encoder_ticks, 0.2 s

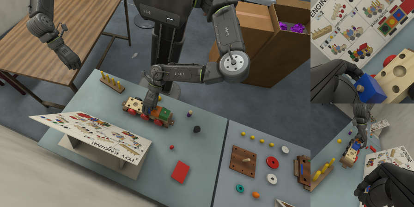R joints 74 74 -85 107 112 -56 -53, 452 -270 207, 0 0 -100, 26 97 0, 0, tips 9 40 101, 18 39 104, 6 37 57, -8 34 51, -18 33 46. L joints 79 33 -118 117 26 -72 105, 454 90 82, 0 4 -100, -100 1 0, 52, tips 13 -7 105, 20 -71 106, 5 -71 105, -8 -34 53, -18 -33 47. Torso joints 797. Base. Camera 780 215 801, -44 -12 -89, -38 92 6
2895,2891,1083,3261,3325,1409,1445,0,9,40,101,18,39,104,6,37,57,-8,34,51,-18,33,46,2951,2427,707,3375,2342,1226,3240,52,13,-7,105,20,-71,106,5,-71,105,-8,-34,53,-18,-33,47,797,0,0,2048

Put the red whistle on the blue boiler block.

2895,2891,1083,3261,3325,1409,1445,0,10,39,101,18,40,105,6,37,57,-8,34,51,-18,34,46,2975,2433,713,3397,2365,1215,3235,53,13,-7,105,19,-72,106,5,-71,105,-9,-34,55,-18,-34,48,797,0,0,2048
